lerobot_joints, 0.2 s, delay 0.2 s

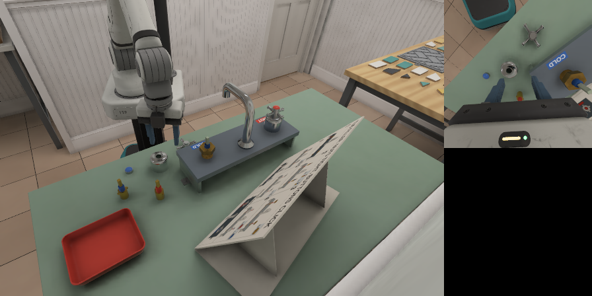R joints -17 22 104 0 54 27, 544 148 938, 1 0 -100, 17 98 0, 58. Torso joints 421. Camera 1096 201 1414, -72 15 -68, 16 99 5
{"j1.pos": -17.2, "j2.pos": 21.8, "j3.pos": 104.3, "j4.pos": -0.4, "j5.pos": 53.5, "j6.pos": 27.4, "grip.pos": 53, "t1.pos": 420.9}

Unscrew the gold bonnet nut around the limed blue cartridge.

{"j1.pos": -20.8, "j2.pos": 23.0, "j3.pos": 97.8, "j4.pos": -0.1, "j5.pos": 59.0, "j6.pos": 67.0, "grip.pos": 53, "t1.pos": 420.9}
